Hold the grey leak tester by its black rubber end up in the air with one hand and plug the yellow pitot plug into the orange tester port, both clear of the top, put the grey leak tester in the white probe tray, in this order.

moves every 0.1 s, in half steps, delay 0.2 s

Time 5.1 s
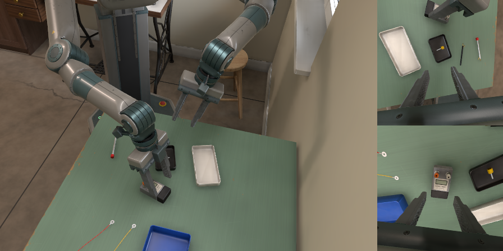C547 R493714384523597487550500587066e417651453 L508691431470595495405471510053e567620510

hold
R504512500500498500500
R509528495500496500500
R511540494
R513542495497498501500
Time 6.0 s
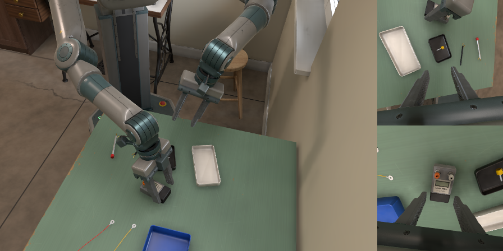C547 R496722382522597488548500588066e424650455 L508691431470595495405471510053e567620510

hold
hold
hold
R498496506500500500460
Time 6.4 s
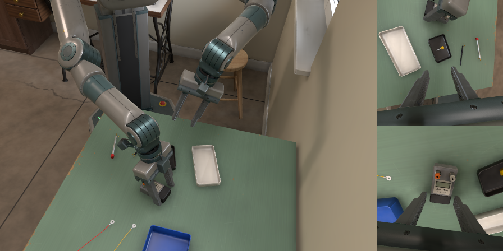C547 R496724382522597488548500588066e426650455 L508691431470595495405471510053e567620510

R498496506500500500460
R496496505500500500460
R498496504500500500490
R498496504498500499490
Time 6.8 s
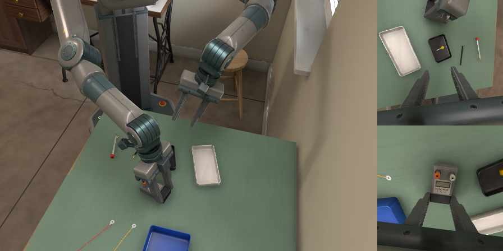C547 R496724382522597488548500588048e426650455 L508691431470595495405471510053e567620510

R498496504498500499490
hold
hold
hold
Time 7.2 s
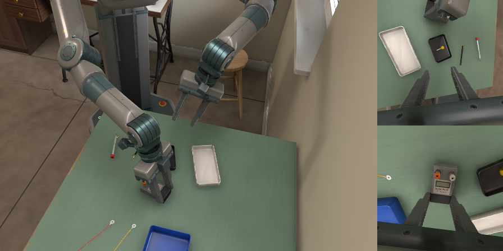C547 R496724382522597487548501588048e426650455 L508691431470595495405471510053e567620510

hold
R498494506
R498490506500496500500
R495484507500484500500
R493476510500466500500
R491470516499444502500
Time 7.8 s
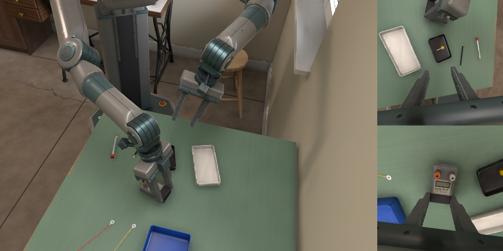C547 R496723382522597488546501589048e425650455 L508691431470595495405471510053e567620510

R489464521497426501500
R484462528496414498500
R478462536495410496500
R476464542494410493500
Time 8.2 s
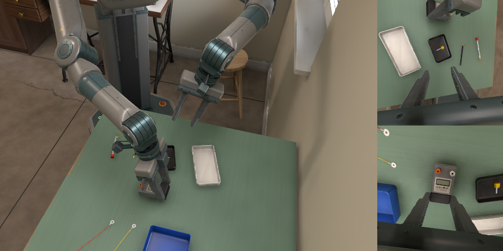C547 R495719384525597494518502598049e424648454 L508691431470595495405471510053e567620510

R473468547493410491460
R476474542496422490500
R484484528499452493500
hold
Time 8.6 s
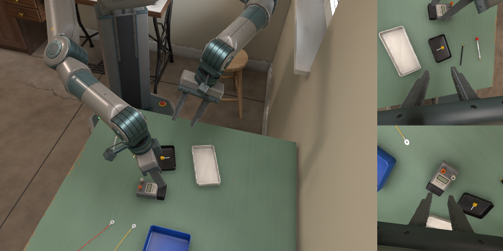C547 R492713390528596505462506592036e416647451 L508691431470595495405471510053e567620510

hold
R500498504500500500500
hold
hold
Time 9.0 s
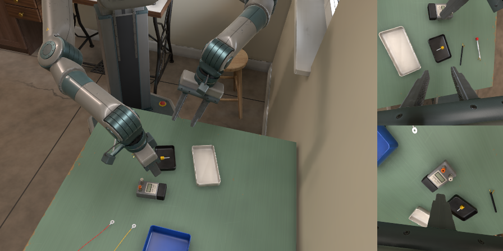C547 R490711393530595511444508582000e414647451 L508691431470595495405471510053e567620510

R498498504500502500540
R499498502502508501540
R499498497501516503540
R501498492503528503526
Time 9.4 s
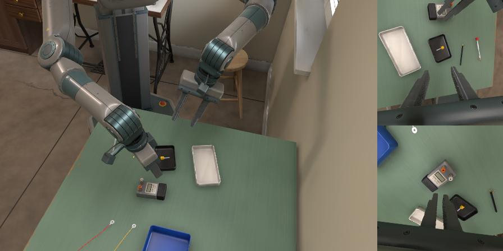C547 R490711393530595511444508583028e414648451 L508691431470595495405471510053e567620510

R502498486502536505500
R503500484504542506500
R503500482504544506500
R503502482505546504500
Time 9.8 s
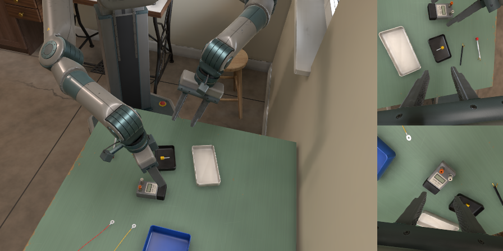C547 R490711390528596506463505593066e415647451 L508691431470595495405471510053e567620510

R503504482503546503500
R504508486503544503500
R503510488503542503500
R501508494502536501500
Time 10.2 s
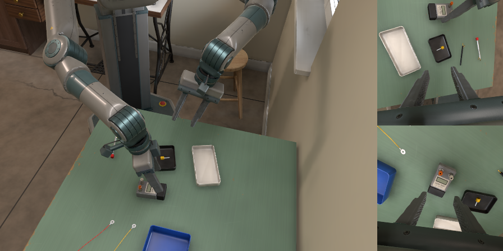C547 R491712387527596502488502599066e417646451 L508691431470595495405471510053e567620510

R501504498502528501500
R497502501500518500500
hold
hold
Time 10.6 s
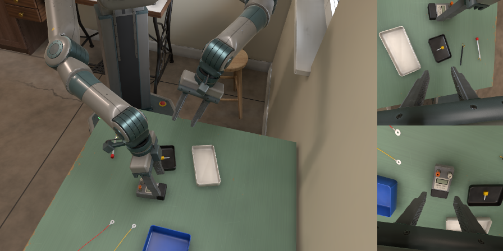C547 R492714385526597498510500599066e418647452 L508691431470595495405471510053e567620510

hold
R503512503
R507526503
R510538502
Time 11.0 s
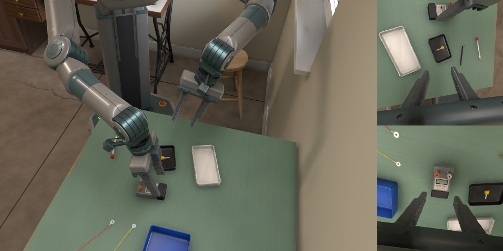C547 R491714385526597497511500599066e418648452 L508691431470595495405471510053e567620510

R510538502
R507530503
R505520504
hold
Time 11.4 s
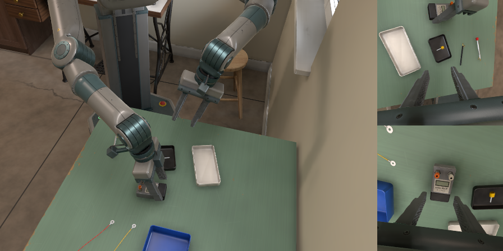C547 R494721385526597497511500599066e422648453 L508691431470595495405471510053e567620510

R498502504
hold
hold
hold
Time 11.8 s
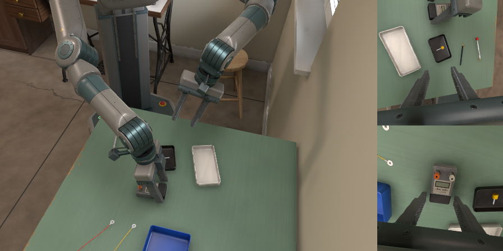C547 R494724385526597497511500599066e425648454 L508691431470595495405471510053e567620510

R498496506500500500460
R498496506500500500460
R498496506500500500460
R498496506500500500490
R498496506500500500490
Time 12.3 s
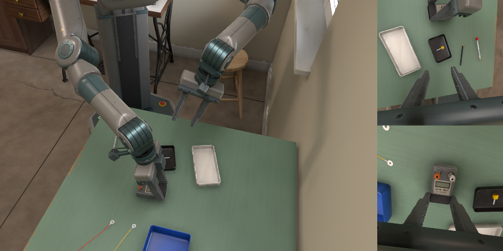C547 R494724385526597497511500599048e425648454 L508691431470595495405471510053e567620510

R498496506500500500490
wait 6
R497496507
hold
hold
hold
R496492505 L499498502500500500473
R496488505500498500500
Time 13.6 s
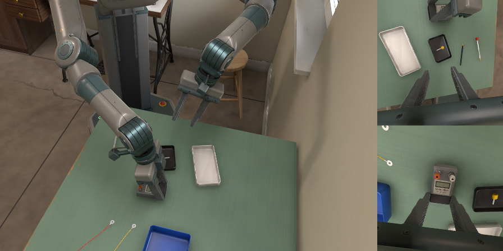C547 R494724385526597497511500599048e424649454 L508691431470595495405471510053e567620510

R495482507498484499500
R493476510496466498500
R491468516495444496500
R486462522494428493500
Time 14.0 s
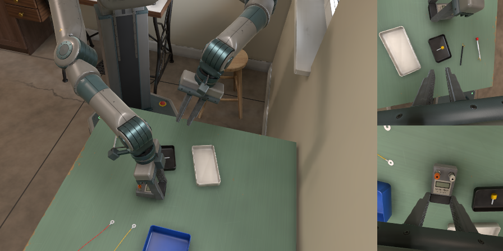C547 R494722385526596498505500600048e423648454 L508691431470595495405470510026e567620510

R483458530493418491500
R477458538494414489500
R475462544493414486500
R472466547492414483500 L498498504500498500500
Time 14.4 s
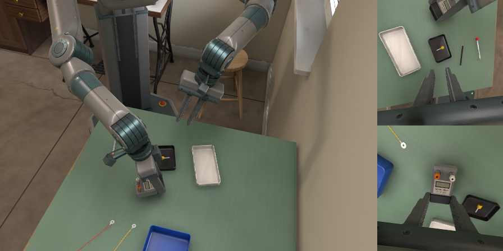C547 R492716388529595507461505592048e419646452 L508691431470595495405470510026e567620510

R470472550491414481500 L497500501502490501500
R470474550490414478500 L496504498506480502500
R471478553489416476500e463518500 L492508494510466507500
R471482553489418474500e468522504 L489514491514454508500
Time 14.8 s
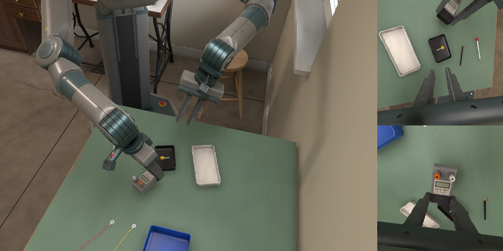C547 R487711395532593517424514563048e411647450 L508691431470595495405470508026e567620510

R470486555488418471500 L486520487518448510500
R471486553487418469500 L483524484518446510500
R471488553486420466500 L481526483518446510500
R471488553487422464500 L480528485518446510500
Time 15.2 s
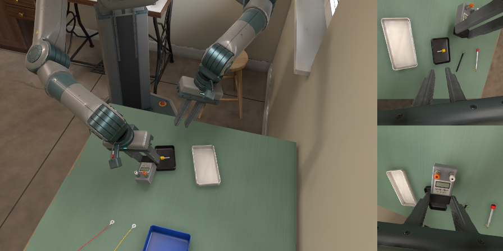C547 R482708404535590528406532515048e403652450 L506694429467594495408466481026e566622509

R470490555486422461500 L480528485518446510500
R471490553485424459500 L483528484519446510500
R473492554484424456500 L483528484519448510500
R471492553484426456500 L482530486522448509500
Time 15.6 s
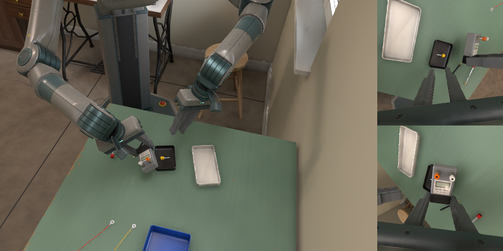C547 R477706413538584538421551467048e394656451 L503699426463593494423465447026e563626507

R471494553483428454500 L481530488522448509500
R471494553482430451500 L483530489522448509500
R472494556483430447500 L482530490521448511500
R473494554481432446500 L482532490521448511500
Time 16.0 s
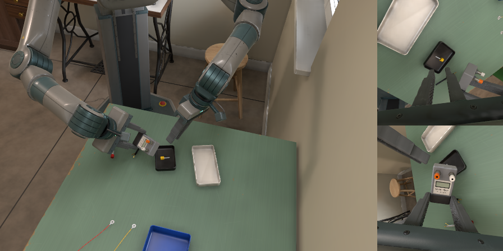C547 R472705423540578548461562432048e387660453 L499705422459591494447471420026e559630505

R474496550480434444500 L484532491522448509500
R477496544480436444500e482516512 L486532492524450510500
R480496537479438441500e488510508 L486528496526450511500
R487496531479442441500e498510506 L488524497524452510500
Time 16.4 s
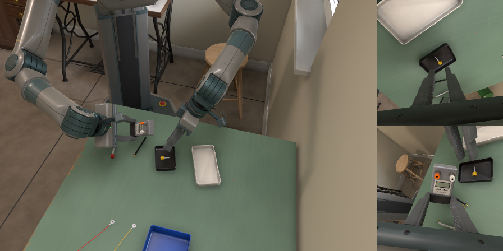C547 R467705432542570557515557419048e380665456 L496711420455589492479481404026e555634504

R492496525483452447500 L492516499520458509500
R495496517487464460500e507502499 L495510502515468506500
R498496510492478477500e506494496 L498504504509482504500
hold
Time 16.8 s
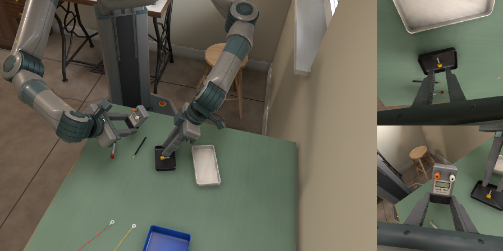C547 R463704438545561566564530429048e378668458 L494717419452587492512497401026e553638504

hold
L499496502
hold
hold
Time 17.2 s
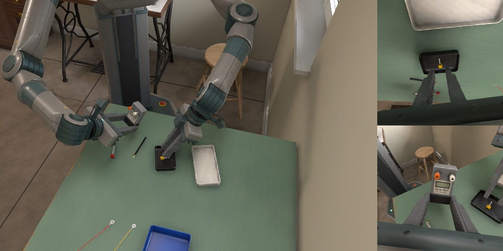C547 R463704438544559567570524433048e377667458 L494717419451587492517500401026e553638504

hold
R501498503
R504498502 L502496505
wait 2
R501498503 L501498503
hold
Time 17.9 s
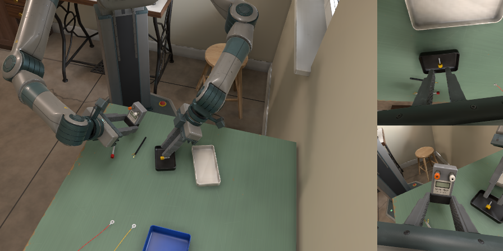C547 R463704438544559567570524433048e378667458 L494717419451587492517500401026e553638504

hold
L493510501
L487524499500502500500
L481534498
L482534497
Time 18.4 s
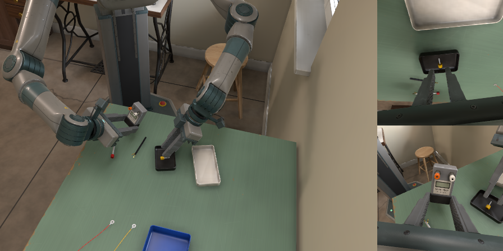C547 R463704438544559567570524433048e378667458 L493718419451587492517500401026e551639503

L485528500
L488518502
L495508502
hold
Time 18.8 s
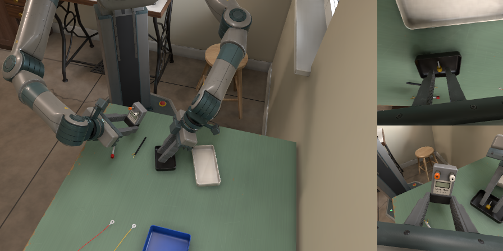C547 R463704438544559567570524433048e378667458 L490724418451587493516500401026e548642502

hold
L501498503500502500474
hold
hold
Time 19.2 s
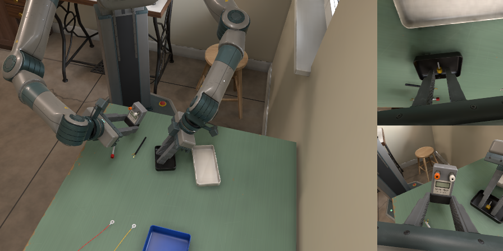C547 R463704438544559567570524433048e378667458 L489725418451587492516500401026e547643502

L500496504
hold
hold
hold
